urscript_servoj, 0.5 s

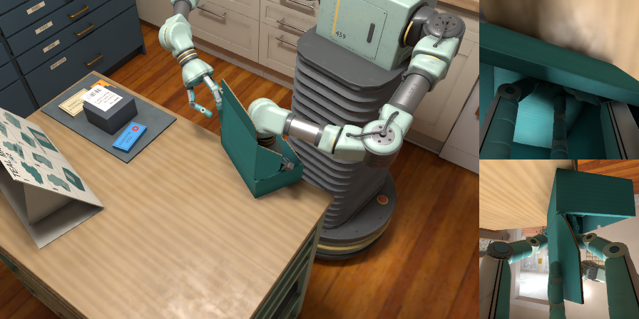R joints 79 60 -85 102 -67 57 45, 500 -167 140, 11 81 -57, -82 40 41, 41, tips 0 -26 146, 23 14 146, -30 12 148. L joints 76 15 -84 87 -141 114 62, 509 35 18, -1 2 -100, 87 48 0, 22, tips 0 15 146, 20 -10 148, -17 -9 147. Torso joints 314. Base. Camera 1103 551 1031, -44 -46 -77, -71 70 -1
servoj([1.3714, 1.0484, -1.4848, 1.7750, -1.1679, 0.9999, 0.7894]) # right
rq_move(182) # right
set_thumb([0.000, -0.026, 0.146]) # right
set_index([0.023, 0.014, 0.146]) # right
set_middle([-0.030, 0.012, 0.148]) # right
servoj([1.3268, 0.2693, -1.4603, 1.5210, -2.4590, 1.9868, 1.0860]) # left
rq_move(215) # left
set_thumb([0.000, 0.015, 0.146]) # left
set_index([0.020, -0.010, 0.148]) # left
set_middle([-0.017, -0.009, 0.147]) # left
set_torso([0.314])
set_base([0.000, 0.000, 0.0000])

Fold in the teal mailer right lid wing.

servoj([1.3478, 1.1603, -1.4685, 1.8001, -1.1367, 1.0750, 0.6660]) # right
rq_move(195) # right
set_middle([-0.010, 0.019, 0.142]) # right
servoj([1.2947, 0.2945, -1.4410, 1.5275, -2.4727, 1.9581, 1.1146]) # left
rq_move(214) # left
set_thumb([0.000, 0.025, 0.148]) # left
set_index([0.009, -0.012, 0.147]) # left
set_middle([-0.016, -0.011, 0.147]) # left
set_base([0.000, 0.000, 0.0002])
